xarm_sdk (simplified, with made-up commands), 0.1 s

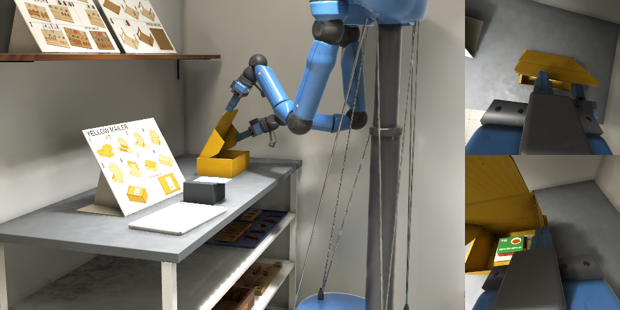R 524 -109 136, 90 2 -44, 3 -100 1, 2. L 513 40 279, 55 0 -84, 1 -100 1, 0. Base. Camera -306 2364 492, 32 -93 -16, -94 -33 0
right.set_servo_cartesian([523.7, -108.8, 136.2, 178.0, -64.1, 3.6])
right.set_gripper_position(18)
left.set_servo_cartesian([513.1, 40.3, 278.6, 179.5, -33.1, 0.8])
left.set_gripper_position(0)
base.move(0.0, 0.0, 0.0)

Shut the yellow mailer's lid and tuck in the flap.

right.set_servo_cartesian([525.2, -109.6, 132.6, 176.6, -63.0, 4.6])
right.set_gripper_position(0)
left.set_servo_cartesian([512.0, 40.8, 271.4, 179.7, -32.8, 0.7])
base.move(0.1, -0.2, 0.0)
